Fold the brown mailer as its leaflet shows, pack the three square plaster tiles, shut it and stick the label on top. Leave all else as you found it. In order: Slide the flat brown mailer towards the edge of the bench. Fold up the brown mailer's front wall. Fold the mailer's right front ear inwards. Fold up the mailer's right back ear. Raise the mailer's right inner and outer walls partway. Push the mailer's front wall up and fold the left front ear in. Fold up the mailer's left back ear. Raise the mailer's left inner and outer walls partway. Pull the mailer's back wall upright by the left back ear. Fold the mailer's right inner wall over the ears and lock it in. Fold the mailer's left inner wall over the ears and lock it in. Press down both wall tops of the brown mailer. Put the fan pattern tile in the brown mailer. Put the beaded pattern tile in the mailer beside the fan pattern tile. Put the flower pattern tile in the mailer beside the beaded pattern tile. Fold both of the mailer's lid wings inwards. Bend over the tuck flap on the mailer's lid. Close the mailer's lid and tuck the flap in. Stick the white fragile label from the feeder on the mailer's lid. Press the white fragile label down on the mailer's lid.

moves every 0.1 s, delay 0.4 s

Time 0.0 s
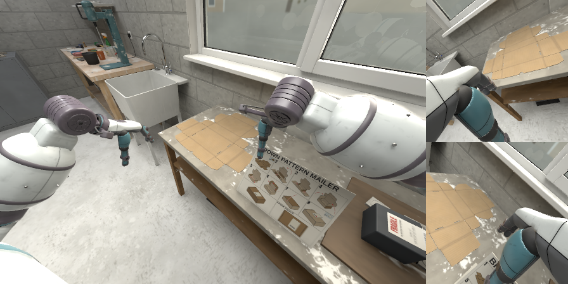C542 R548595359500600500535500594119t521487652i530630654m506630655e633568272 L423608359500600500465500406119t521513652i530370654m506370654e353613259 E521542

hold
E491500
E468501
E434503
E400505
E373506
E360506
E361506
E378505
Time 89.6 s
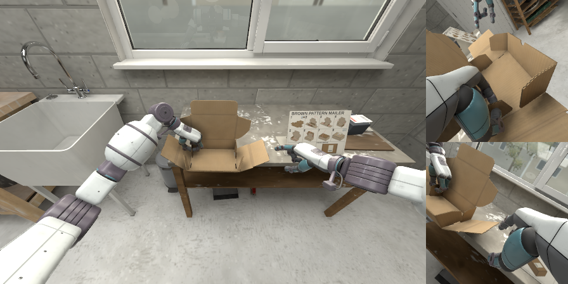C543 R578624350482594530471466590029t527546654i531636651m508554593e672549231 L474640385500599511400500500000t525456633i528437634m509444577e396617290 E500543

R484529488502506501500e498516506
R479536485502507501500
R478533485502508502500
R477513491
R479492498501502500500
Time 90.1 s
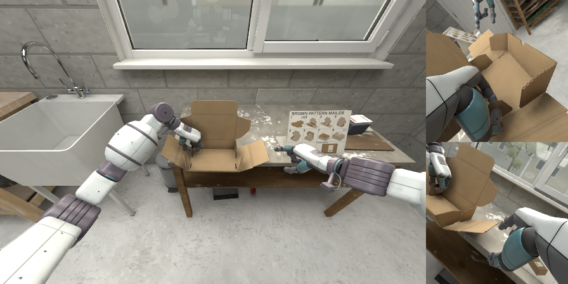C543 R576628348482593531474465590030t527546654i531638650m508554593e672551233 L474640385500599511400500500000t525456633i528437634m509444577e396617290 E500543

R478482501503502500500i501498501
R477484501505504501500i501494503
R471486501506505502500i501497502
R466489502507506502500i500499500
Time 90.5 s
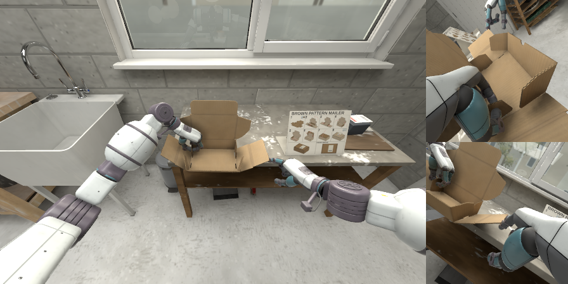C543 R568636343482592535483462591031t527546654i530639650m508554593e670558237 L474640385500599511400500500000t525456633i528437634m509444577e396617290 E500543

R461493502507507502500i500506497
R459497501507508502500i500510495e478541536
R458503502507509502500i500508497e471548539
R458508502507510501500i500508497e465554539
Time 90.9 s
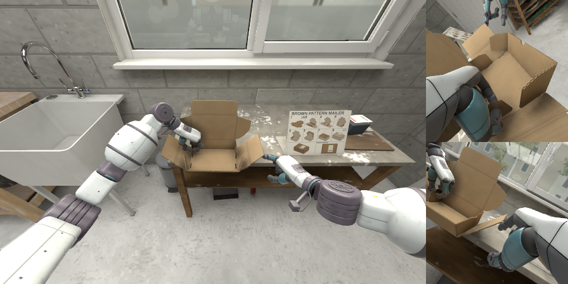C543 R557629343483589542489455589028t527546654i531634652m508554593e667566244 L474640385500599511400500500000t525456633i528437634m509444577e396617290 E500543

R461513502506509500500i501507496e462554535
R467513504503508500500i502505497e464544530
R476510511498503499500i503505498
R484505519493499498500i504506497
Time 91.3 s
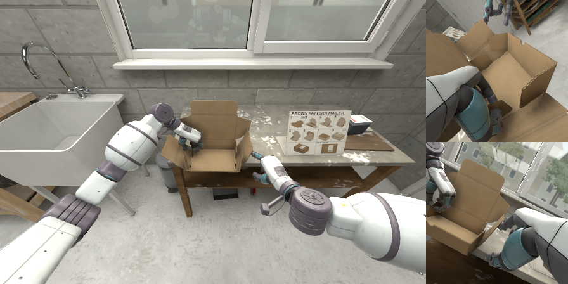C543 R541628343485583553501446584031t527546654i530639650m508554593e656585258 L474641385500599511400500500000t525456633i528437634m509444577e396617290 E500543

R490502525490495498500i505504498
R492501526489493499500t499501499i505494503
R491502522487492497500t497503498i504487506e498481520
R490504518485491494500t494503498
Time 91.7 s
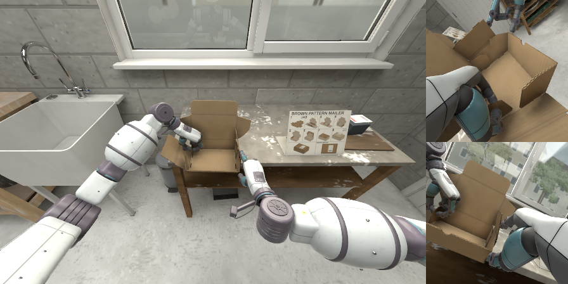C543 R529631345490582556508445583034t527546653i530645647m508554593e646596269 L474640385500599511400500500000t525456633i528437634m509444577e396617290 E500543

R493505513481488492500t494504497i502492504
R498505510479485491500t495505497
R502502507479481490500t498506497
R504501505482479491500t501509496
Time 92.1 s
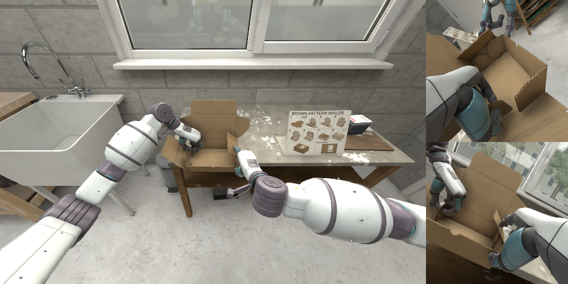C543 R526631353489590542500458591031t525547652i533641649m508554593e644590277 L473641385500599511400500500000t525456633i528437634m509444577e396617290 E500543

R503501504488485495500
hold
Rt484499500
Rt485496502
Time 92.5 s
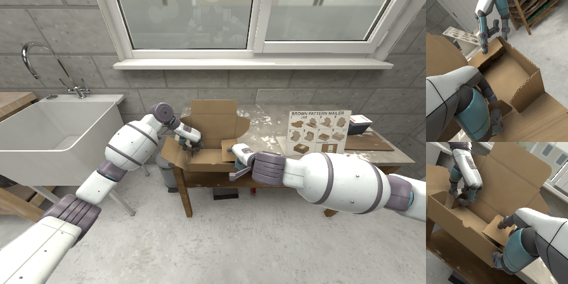C543 R525632355495599516475483595026t520551650i535639650m508554593e645579283 L473640385500599511400500500000t525456633i528437634m509444577e396617290 E500543

Rt488495502i495491504
Rt495499499i495492503
hold
Rt498501499i498497501
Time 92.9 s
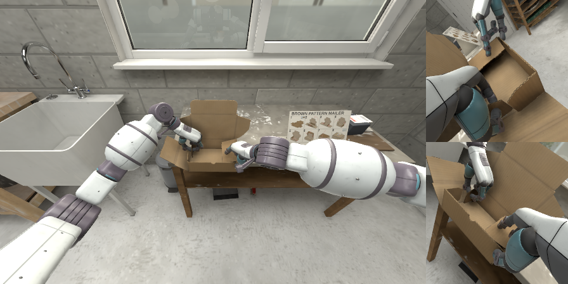C543 R526632355496599509466490594023t514553649i535639650m508554593e645577283 L473640385500599511400500500000t525456633i528437634m509444577e396617290 E500543

Ri499499500
hold
hold
Rt499500499
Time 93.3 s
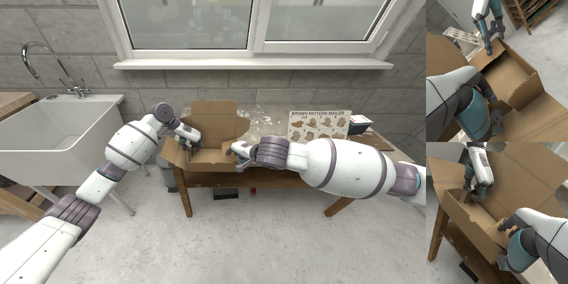C543 R526632355496600509466490593023t506550649i531633653m508554593e645577283 L474640385500599511400500500000t525456633i528437634m509444577e396617290 E500543

Ri499501499
hold
hold
hold
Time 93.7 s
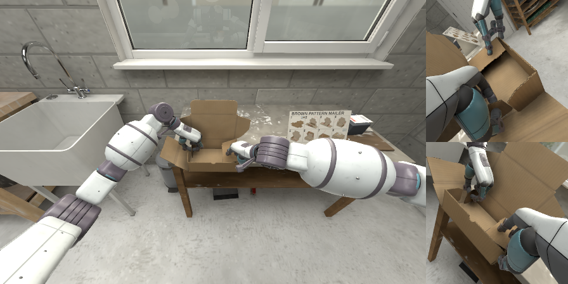C543 R526632355496600509466490593022t505550649i531631653m508554593e645577283 L474640385500599511400500500000t525456633i528437634m509444577e396617290 E500543

R508504503495486497500e507483499
R516505504491472495500e512470497
R518503509491467495500i500497501
R514504513494467497500
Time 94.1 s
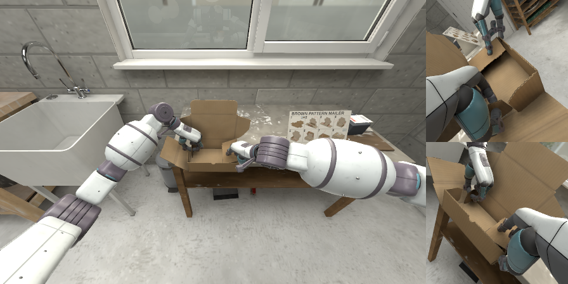C543 R526632355496600509466490593023t504550648i531631653m508554593e645577283 L474640385500599511400500500000t525456633i528437634m509444577e396617290 E500543

R512504515496469498500e500478508
R508503511497480499500e498484508
R504502506
hold
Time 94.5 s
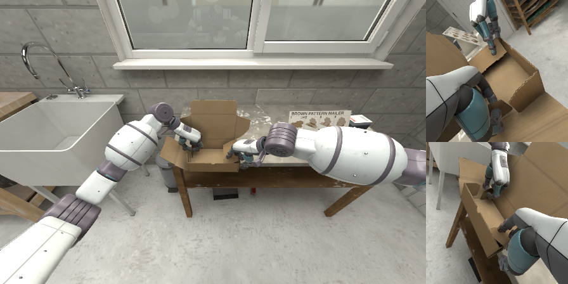C543 R531633357502600500430501571021t504550648i530629654m508554593e649566283 L473640385500599511400500500000t525456633i528437634m509444577e396617290 E500543

hold
R500502513498487497500e491490515
R499502525497473495500e480488529
R497501533497466494500
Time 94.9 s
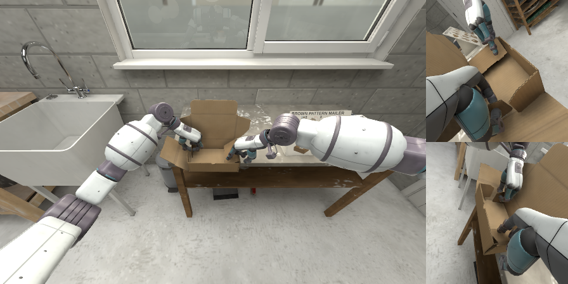C543 R533633359502600499418503558021t504550648i530628654m508554593e648562285 L474640385500599511400500500000t525456633i528437634m509444577e396617290 E500543

R496504535497463493500
R496504531498467494500i499501499
R497503519499480497500i498501500
R500503508
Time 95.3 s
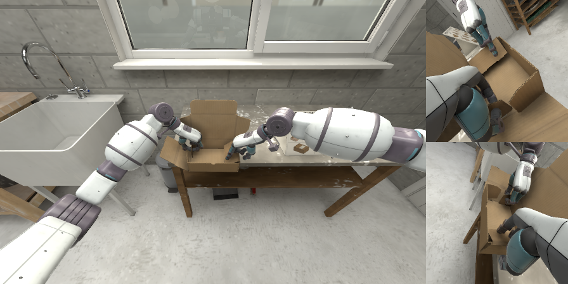C543 R533632367508600498405508531020t504550648i531626655m508554593e642559294 L474640385500599511400500500000t525456633i528437634m509444577e396617290 E500543

Ri498500500
Ri498496501
R500503502501501498500t518490506i493502499 L500512500
R500504502504501495500t518492505 L499503500
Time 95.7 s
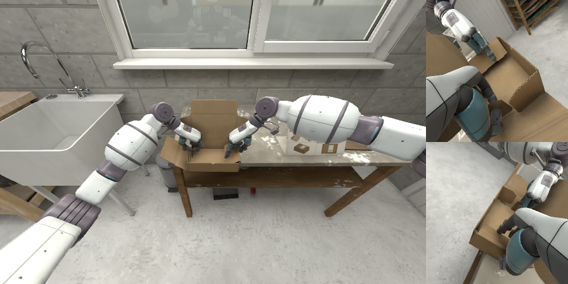C543 R532633374513599500401513500020t504550648i529627654m508554593e632561303 L474640385500599511400500500000t525456633i528437634m509444577e396617290 E500543

R500505502506501493500i495502499 L499497500
R498505501507500492500t504500501 L500497500
R497504499507500492500t501500500 L500498500
R497505498506501492500i499499500e496491505
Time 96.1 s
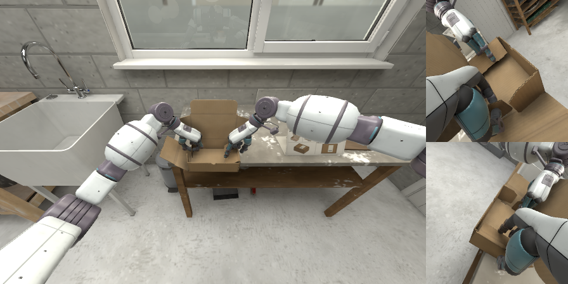C543 R532633374516599502401516501029t517543653i524630653m508554593e632561303 L473640385500599510400500500000t525455633i528437634m509444578e396617290 E500543

R498505499504501493500t500501500
R498504500502500495500t500499500
R499504500501500497500
R499503500t500501500
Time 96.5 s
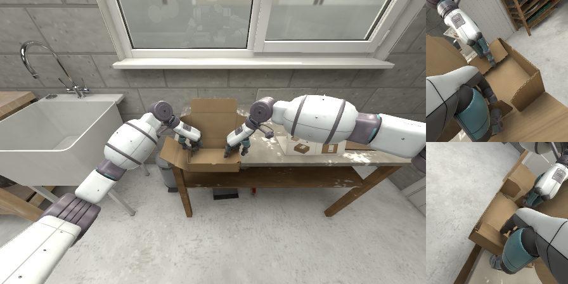C543 R532634375526596511403526504028t522543653i522629653m509554592e631558304 L473639385500600510400500500000t525455633i528437635m509444578e396616290 E500543

R499502500t500499500
Rt500500501
R500502500t500501500
Rt500501500
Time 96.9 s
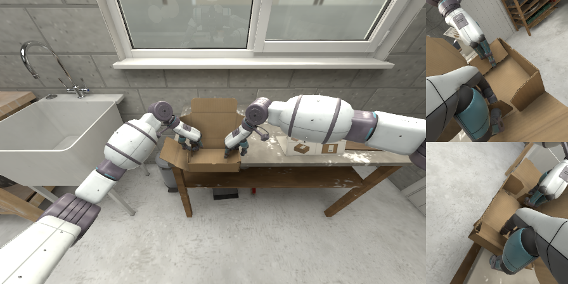C543 R531635374530594514405530505028t521542653i522626654m509554592e630556305 L473639385500600510400500500000t525455633i528437635m509444578e396616290 E500543

Rt500503500
Rt500501500
Rt500502500
Rt500502500 L501499499
hold
Rt500502500
Rt500502500
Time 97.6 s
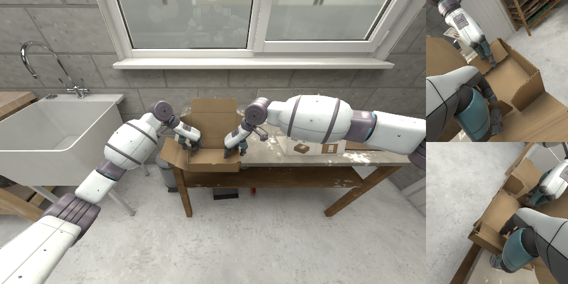C543 R531635374530594514405530505026t521544653i521626654m509554592e629557306 L473639385500600510400500500000t525455633i528437635m509444578e396616290 E500543

Rt500502500
Rt500502500
Rt500503500
R501501500t501506497i500490503m500500499
Rt503518492i501477505m500500496
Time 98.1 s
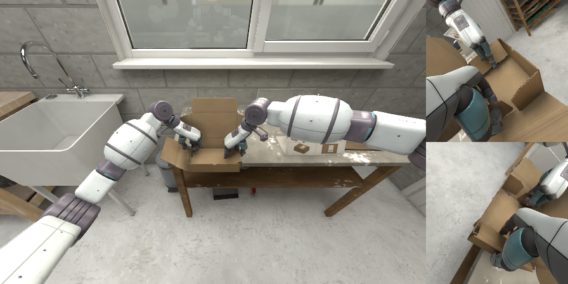C543 R531635374530594513405530505023t521547654i521627654m508554593e629557305 L474639384500600510400500500000t525455633i528437635m509444578e396616290 E500543

Rt504529486i502464504
Rt504528486m500500496
Rt503525487i501483500m500500496
Rm500500496 L501500499
Rt501522489m500500496
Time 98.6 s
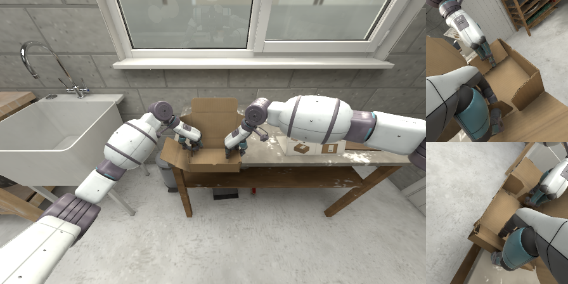C543 R531636374531594513405530505007t523554651i522607658m509555589e629557305 L473639384500600510400500500000t525455633i528437635m509444578e396616290 E500543

Rt501520490i501488500m500500497
Rm500500497
Rt501519491i501487500m500500497
Rm500500497
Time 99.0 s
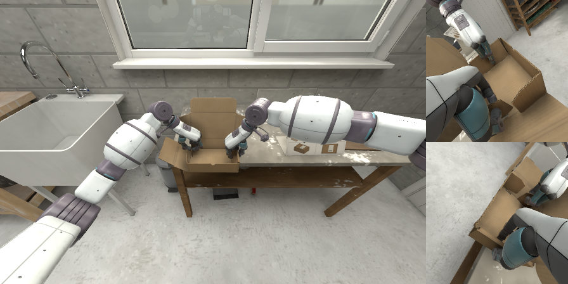C543 R531636374530594514405530505000t524559649i523602658m509556584e630557305 L473639384500600510400500500000t525455634i528437635m509444578e396616290 E500543

Rt501518491i501486500
hold
hold
Rt501517492
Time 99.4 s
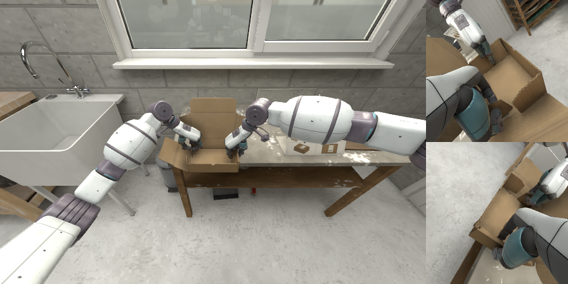C543 R531636374530594513405530505000t523560649i522602658m509556580e630557305 L473639384500600510400500500000t525455634i528437635m509444578e396616290 E500543

hold
hold
hold
hold
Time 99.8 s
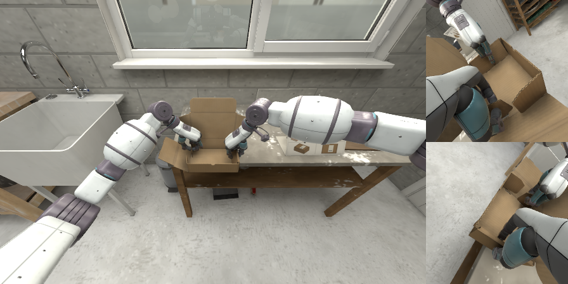C543 R531636374530594513405530505000t523560649i522601658m509556579e630557305 L473639384500600510400500500000t525455634i528437635m509444578e396616290 E500543

Rt500516492
hold
Rt500515493
hold
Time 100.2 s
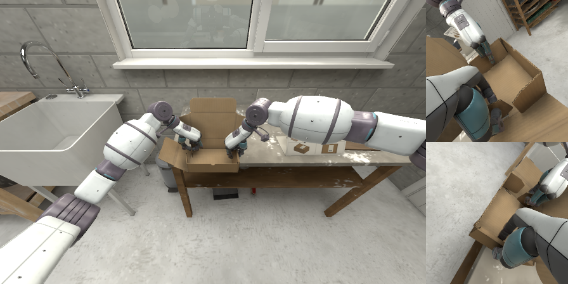C543 R531636374530594513405530505000t523560649i523600658m509556579e630557305 L473639384500600510400500500000t525455634i528437635m509444578e396616290 E500543

hold
hold
R498503500500501496500t500514493
R497505500500501494500
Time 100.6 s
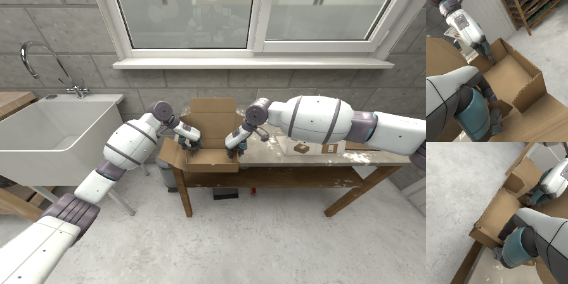C543 R531636374530594513405530505000t523560649i522600658m509556579e630557305 L473639384500600510400500500000t525455634i528437635m509444578e396616290 E500543

R497505500t501513494
R499505500499500497500t501514494
Rt501515493
hold
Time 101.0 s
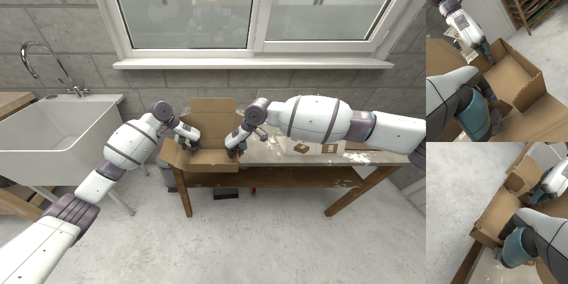C543 R531636375534593513406533506000t523560649i522599658m509556579e628556307 L473639384500600510400500500000t525455634i528437635m509444578e396616290 E500543

hold
hold
hold
hold
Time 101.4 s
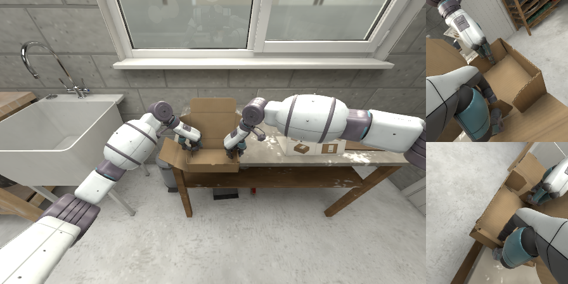C543 R531636374535593513406534506000t522559650i522599658m509556579e628556307 L473639384500600510400500500000t525455634i528437635m509444578e396616290 E500543

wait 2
R500502501500500501500
R501500501500500503500
R502497500500500503500
R501496500500499503500
R500496500t501513494
R499498501500500501500
hold
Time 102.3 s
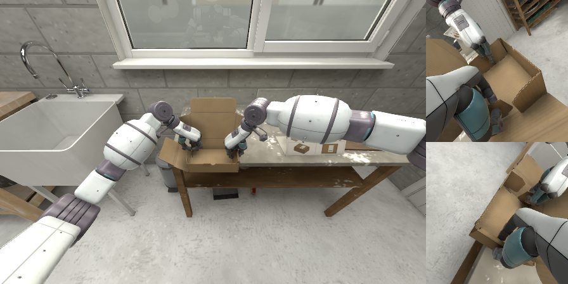C543 R532635374531594513405531505000t523561649i522599658m509556579e630557305 L473639384500600510400500500000t525455634i528437635m509444578e396616289 E500543

hold
hold
R500499500500499504500
R502498500500497508500
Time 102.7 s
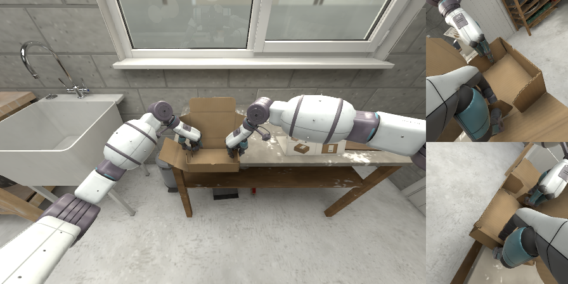C543 R532635374530595513404529505000t523561649i523597659m509556579e631557304 L473639384500600510400500500000t525455634i528437635m509444578e396616290 E500543

R503498499500497510500
R503498500500498510500t501520493i502478494
R502499500t500522493i503468488
Rt501522492
Rt501521491i503475490
